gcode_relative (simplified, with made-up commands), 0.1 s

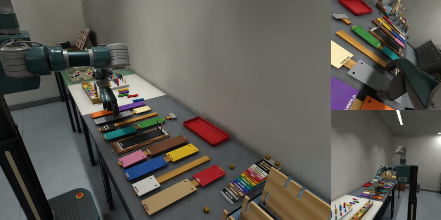R 402 -29 49, 0 -1 -100, -2 -100 1, 62, tips 15 8 124, 24 85 126, 6 85 126, -9 41 66, -21 39 60. Base. Camera 119 -1028 598, 47 75 -47, 85 -53 0

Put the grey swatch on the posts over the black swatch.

G91 G1 X-0.5 Y-0.2 Z-8.4 A0.0 B0.0 C0.0 S61.7
